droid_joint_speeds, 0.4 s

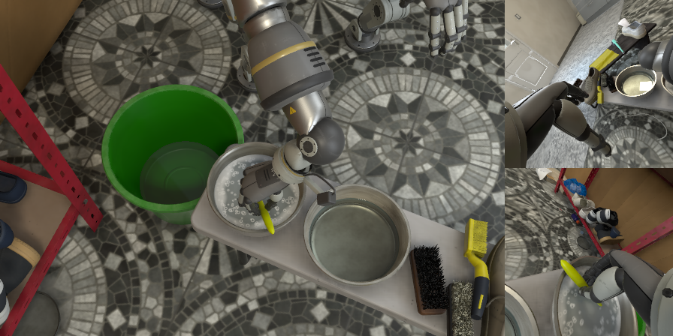R joints 58 11 -9 61 -24 -78 117, 618 -343 71, 4 -1 -100, -19 -98 0, 7, tips 12 28 105, 18 46 106, 4 48 106, -10 41 102, -24 42 92. L joints 43 -2 -49 124 -33 -92 38, 542 -51 335, 0 0 -100, -100 0 0, 81, tips 13 10 103, 18 -89 104, 3 -89 105, -11 -90 102, -24 -88 86. Torso joints 21. Camera 971 -497 1052, -40 16 -90, 40 92 -1

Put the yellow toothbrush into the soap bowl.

[0.02, -0.01, 0.00, -0.05, -0.01, 0.03, 0.01, 1.00, 0.003, 0.000, 0.000, 0.000, 0.000, 0.000, 0.000, 0.000, 0.000, 0.000, 0.000, 0.000, 0.000, 0.000, 0.000, 0.00, 0.00, 0.00, 0.00, 0.00, 0.00, 0.00, 0.00, 0.000, 0.000, 0.000, 0.000, 0.000, 0.000, 0.000, 0.000, 0.000, 0.000, 0.000, 0.000, 0.000, 0.000, 0.000, 0.000]
